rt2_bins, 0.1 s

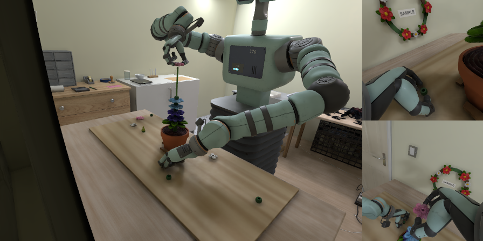R 507 37 1132, -6 49 -87, 99 13 0, 21, tips 13 17 90, 14 62 91, 5 38 52. L 584 120 830, -7 -50 -87, -99 14 0, 17, tips 14 -19 91, 14 -60 92, 5 -37 63. Camera 901 557 1207, -58 -72 -37, -79 61 5

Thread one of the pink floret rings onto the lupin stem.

0 128 127 125 128 128 128 238 128 128 128 128 128 128 128 128 128 128 128 128 128 128 128 202 128 128 128 128 128 128 128 128 128
